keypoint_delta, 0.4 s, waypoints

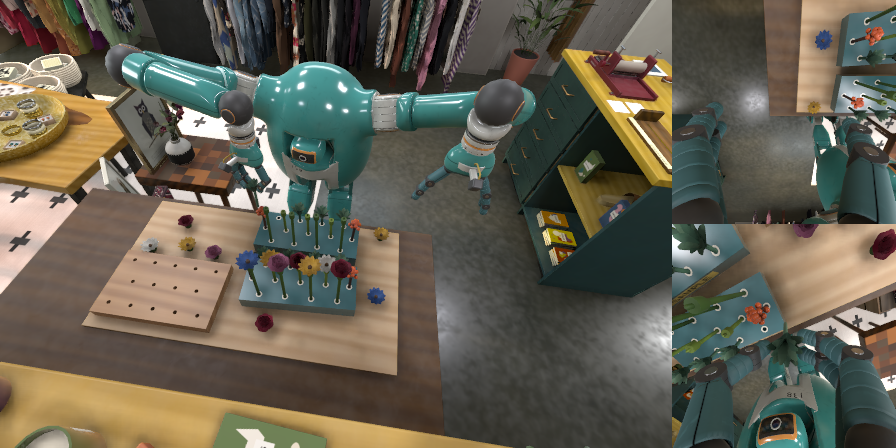R -199 620 608, -1 100 0, -87 -1 50, 28, tips 0 -22 145, 12 22 146, -12 23 146. L 279 500 464, 0 100 0, -98 0 19, 126, tips 0 75 145, 12 -74 147, -12 -74 147. Base. Camera 823, 4 79 61, 100 -5 0

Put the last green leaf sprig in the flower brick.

R560520513490499508513499494t500507498i500494498m500495499 L500500500500499500500501500 B500500500
